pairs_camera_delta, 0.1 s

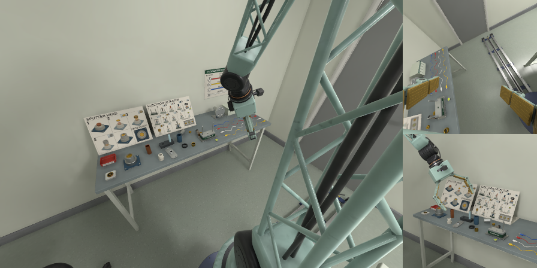R 249 -56 720, 40 42 81, 9 87 -49, 176. Base. Camera 776, 0 -80 -61

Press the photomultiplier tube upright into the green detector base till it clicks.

position x=+0 y=+0 z=+0 | base forward=+0 left=-53 turn_left=+0.1
